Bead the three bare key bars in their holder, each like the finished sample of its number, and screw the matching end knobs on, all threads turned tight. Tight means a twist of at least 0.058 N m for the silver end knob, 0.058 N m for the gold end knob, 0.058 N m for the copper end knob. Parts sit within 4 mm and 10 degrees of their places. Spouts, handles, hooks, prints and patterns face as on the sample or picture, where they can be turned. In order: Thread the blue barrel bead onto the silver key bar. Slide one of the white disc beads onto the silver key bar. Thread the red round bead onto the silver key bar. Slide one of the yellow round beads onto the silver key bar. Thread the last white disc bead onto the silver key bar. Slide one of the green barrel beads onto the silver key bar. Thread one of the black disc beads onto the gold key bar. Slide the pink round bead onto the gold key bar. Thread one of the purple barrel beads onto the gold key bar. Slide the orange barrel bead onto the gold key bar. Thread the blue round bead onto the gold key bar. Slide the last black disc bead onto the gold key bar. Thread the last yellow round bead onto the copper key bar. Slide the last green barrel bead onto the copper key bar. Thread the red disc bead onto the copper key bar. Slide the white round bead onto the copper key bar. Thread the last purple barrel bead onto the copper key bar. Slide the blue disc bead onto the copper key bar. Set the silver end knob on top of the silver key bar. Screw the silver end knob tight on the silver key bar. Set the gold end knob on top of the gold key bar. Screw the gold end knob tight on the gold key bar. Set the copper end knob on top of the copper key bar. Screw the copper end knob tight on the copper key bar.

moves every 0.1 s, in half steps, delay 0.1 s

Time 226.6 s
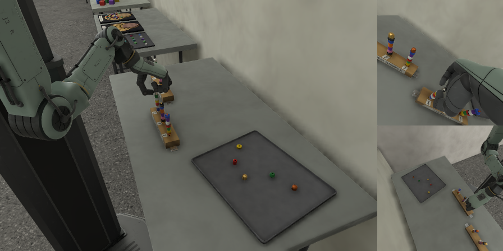C537 R471620463501600501596499527006t522538629i524575631m508553589r487548580e422576367

R507498483500468502500t500501500
R506498489500454500500
R503498496500446500500
R502500500500442500500
R501500504500442500500
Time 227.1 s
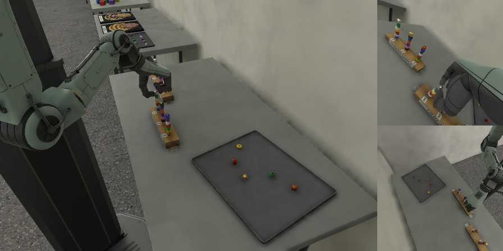C537 R472620460500600500582500557006t522538629i524575631m508553589r487548580e420576360

R500500502500444500500
R500500502502446500500
R502500502502446500500t500501500
R502500502500446500500
R502500502500450500500
